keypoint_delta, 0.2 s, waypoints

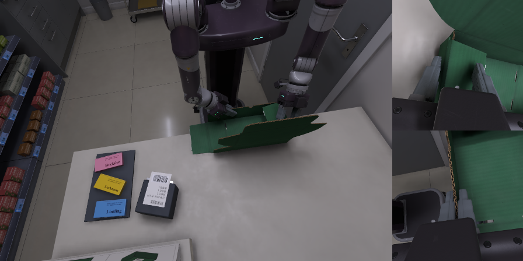R 98 694 481, 70 71 6, 12 -2 -99, 7. L 290 661 393, -16 80 -58, -95 -28 -12, 49. Base. Camera 1605, -8 87 50, 100 9 0

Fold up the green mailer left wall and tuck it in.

R501502499501500495500500509 L522495506478476493461494492 B500500500
